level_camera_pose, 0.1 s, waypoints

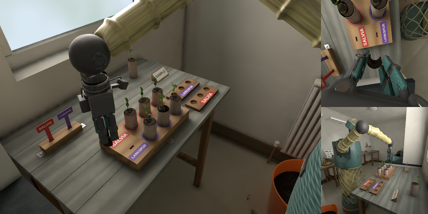R -154 443 447, -1 100 0, 45 0 -89, 37. Camera 1451, 0 62 78, 100 0 0
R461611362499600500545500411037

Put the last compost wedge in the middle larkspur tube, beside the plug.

R464606364500600500559500419035
